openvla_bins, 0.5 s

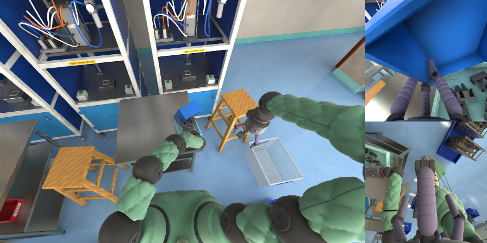R 305 73 710, 0 57 82, 93 31 -21, 102. L -25 -21 1094, -59 -69 42, 81 -49 33, 9. Camera 1048, 0 -56 -83

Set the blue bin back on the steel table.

128 128 128 128 128 128 255 130 129 126 134 124 131 0
